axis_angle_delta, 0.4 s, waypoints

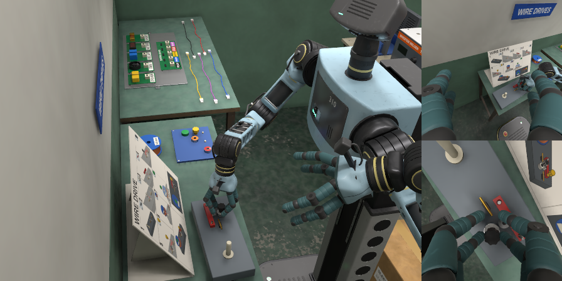R 401 -8 88, 12 21 -97, 87 -48 0, 18, tips 19 -17 131, 19 17 131, -19 19 132, -19 -18 131. L 328 332 511, 74 -44 -51, -45 -89 10, 112, tips 19 66 131, 19 -66 131, -19 -66 131, -19 66 131. Base. Camera 596 837 1056, -15 -77 -62, -98 18 1

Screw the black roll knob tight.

right position: 0.9 -1.4 0.1; rotation: 0.00 -0.01 -1.00 63.4; thumb: 0.0 -0.1 0.0; index: 0.0 0.1 -0.1; middle: 0.0 -1.1 -0.3; ring: 0.0 0.8 -0.2
left position: 0.0 0.0 0.0; rotation: 0.66 -0.72 0.20 0.1
base: 0.0 0.0 0.0
